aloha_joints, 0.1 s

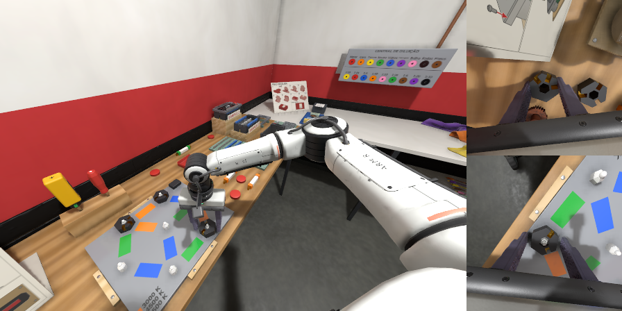R joints 91 25 -106 94 -91 74 -82, 464 -91 40, 1 0 -100, 48 88 0, 68. L joints 133 106 -134 65 -99 83 -68, 236 735 27, 0 0 -100, -53 -85 0, 51. Torso joints 398. Base. Head -26 34. Camera 151 -38 545, 74 -36 -56, -43 -90 0
[2.318, 1.853, -2.334, 1.139, -1.732, 1.457, -1.193, 0.40, 1.582, 0.430, -1.848, 1.634, -1.585, 1.298, -1.432, 0.53, 0.398, 0.000, 0.000, 0.000, -0.449, 0.600]

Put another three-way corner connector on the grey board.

[2.297, 1.861, -2.149, 1.189, -1.798, 1.614, -1.148, 0.32, 1.642, 0.510, -1.824, 1.707, -1.545, 1.344, -1.451, 0.53, 0.397, 0.000, 0.000, 0.000, -0.449, 0.600]
